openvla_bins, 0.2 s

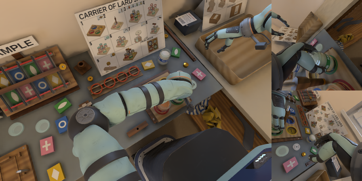R 330 -178 591, -4 42 91, -91 -39 14, 36, tips 13 15 104, 18 64 105, 3 64 106. L 207 10 626, -6 41 91, -75 58 -31, 52, tips 12 -7 104, 18 -71 105, 3 -71 105. Base. Camera 656, 6 -41 -91

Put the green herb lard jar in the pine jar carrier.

128 128 128 128 128 128 114 128 128 128 128 128 128 128 128 128 128 128 129 128 128 128 114 129 120 126 128 133 128 128 131 128 128 128 128
